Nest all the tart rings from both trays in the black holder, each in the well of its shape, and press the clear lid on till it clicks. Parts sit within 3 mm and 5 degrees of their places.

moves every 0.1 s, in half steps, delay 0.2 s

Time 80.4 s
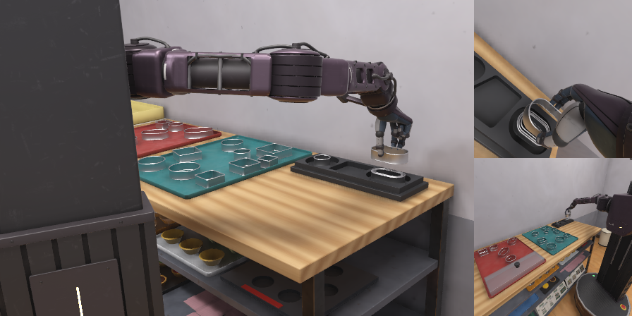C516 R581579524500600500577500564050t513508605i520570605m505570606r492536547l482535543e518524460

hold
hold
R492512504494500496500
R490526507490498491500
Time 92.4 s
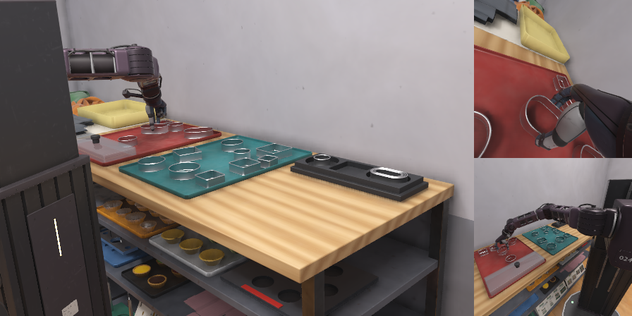C516 R422584676500600500503500600057t513505605i520574606m505574605r492534551l482533546e428525588

R549480449500522500500e523488451
R540492454500518500500
R524498471500512500500r500501498l500501499
hold
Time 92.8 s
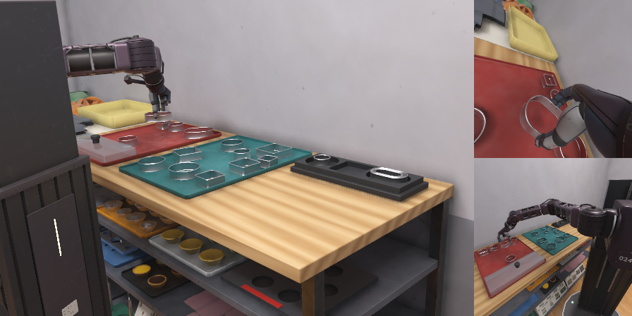C516 R429578669500600500515500599057t513505605i520574605m505574605r492533549l482533545e432521579

hold
hold
Rr500501499l500501499 B497500496
R498498498 B487502486
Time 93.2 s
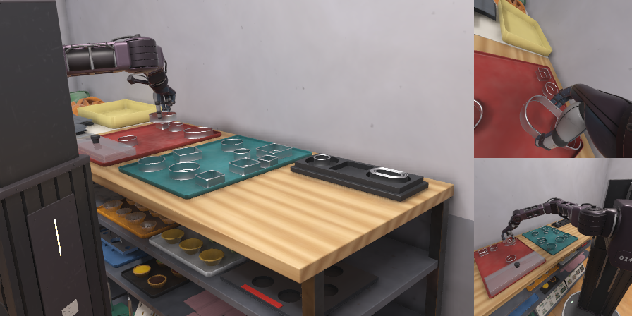C516 R431578667500600500518500598057t513505605i520574605m505574605r492534548l482534544e433521577

B474504471
B460506455
B450507444
B443509436
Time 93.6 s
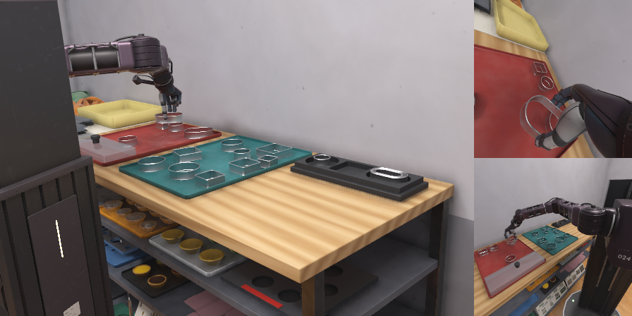C516 R450578656501600500525500597057t513505605i520574605m505574605r492535547l482535543e445521566

B442509435
B445509437
B451508445
B461506456
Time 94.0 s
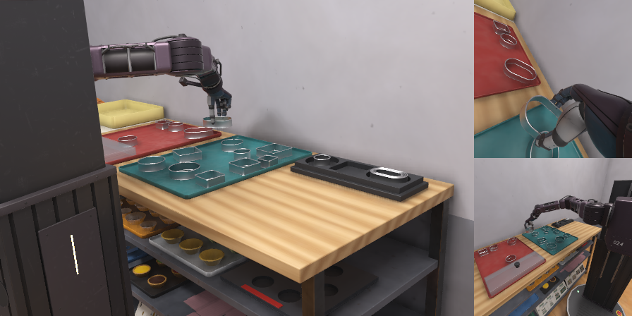C516 R495578622500600500542500591057t513505605i520574605m505574605r492535547l482535543e473521535

B474504470
B487502484
B491499489
B483495481
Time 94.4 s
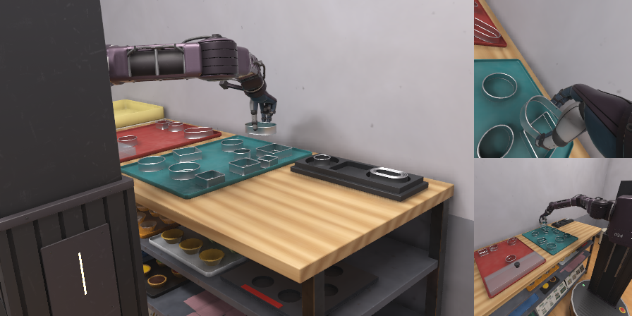C516 R515578601500600500551500586057t513505605i520574605m505574605r492535547l482535543e485521517

B468493464
B455491449
B446489439
B443489435
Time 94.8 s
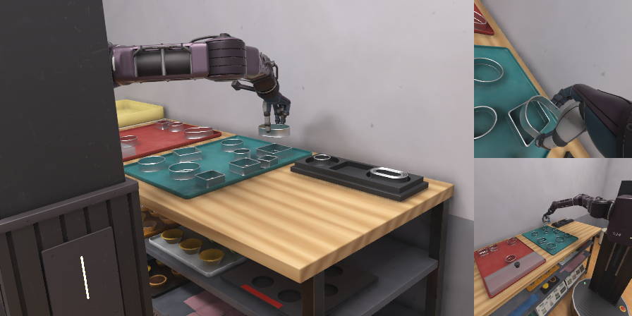C516 R534578584501600500558500581057t513505605i520574605m505574605r492535547l482535543e497521502

B442489434
B447490439
B455491449
B467493462
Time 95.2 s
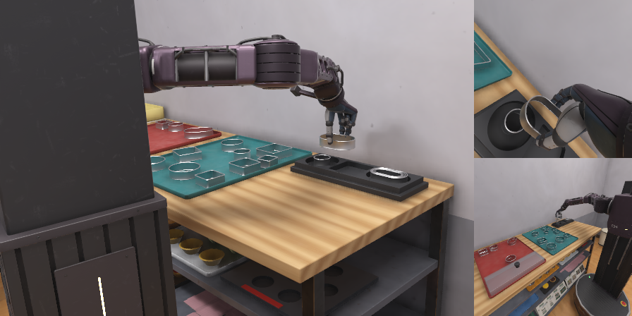C516 R566578546500600500570500571057t513505605i520574605m505574605r492535547l482535543e518521468

B482496479
hold
hold
hold
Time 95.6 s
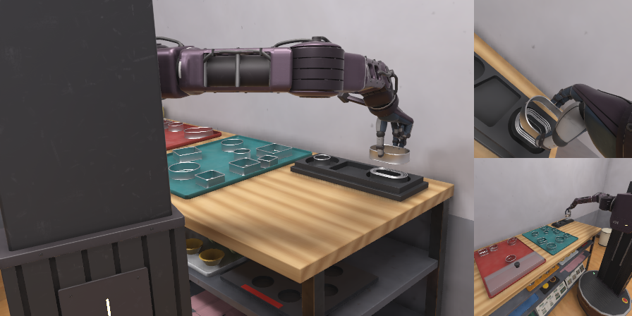C516 R582578522500600501577500564057t513505605i520574605m505574605r492535547l482535543e525521454

hold
hold
hold
hold
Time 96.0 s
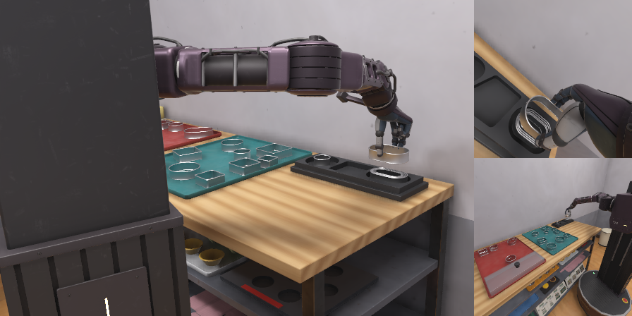C516 R581578523500600500577500564057t513505605i520574605m505574605r492535547l482535543e525521454

hold
R498500500
R498504498
hold
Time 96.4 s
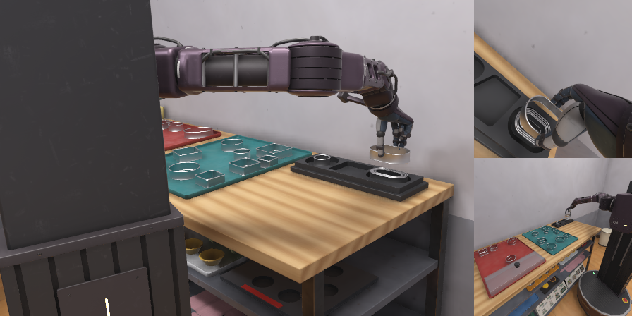C516 R581578523500600500577500564057t513505605i520574605m505574605r492535547l482535543e525521454

R496504500
hold
hold
hold
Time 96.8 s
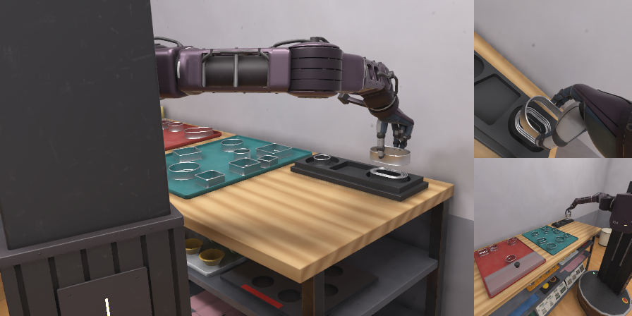C516 R581579523500600500577500564057t513505605i520574605m505574605r492535547l482535543e525522454

R496512504494498498500
R494526506490496495500
R494532506492496496500
R494528504
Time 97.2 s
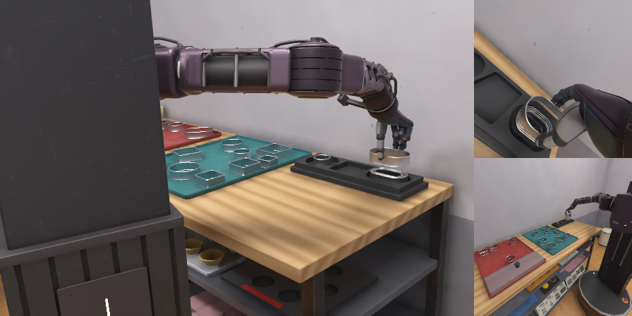C516 R581582523501600497576501565057t513505605i520574605m505574605r492535547l482535543e525522455

R496518502
R498512500
R500506500
R500504498
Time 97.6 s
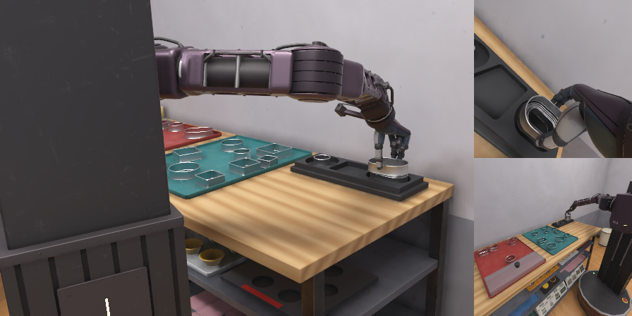C516 R581586524502600496575501566057t513505605i520574605m505574605r492535547l482535543e526524456

R498506498
R496508500
R496506502
R496502502
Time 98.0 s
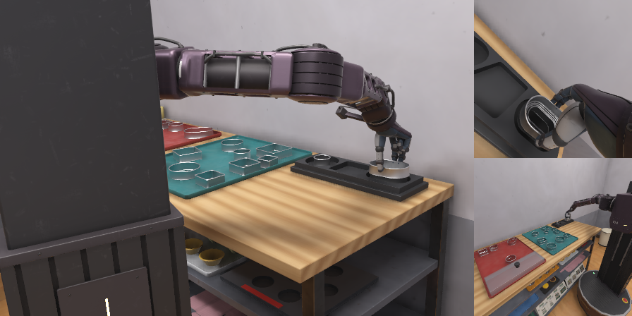C516 R581588523502600496575501566057t513505605i520574605m505574605r492535547l482535543e526524456

hold
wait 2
R498508500502502502500
R498518500506502504500
R498522500
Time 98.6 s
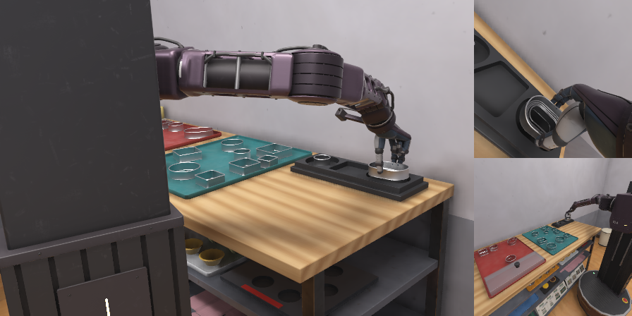C516 R581588523502600496575501566057t513505605i520574605m505574605r492535547l482535543e526525456

R498516500
R496508502
R496502502
hold
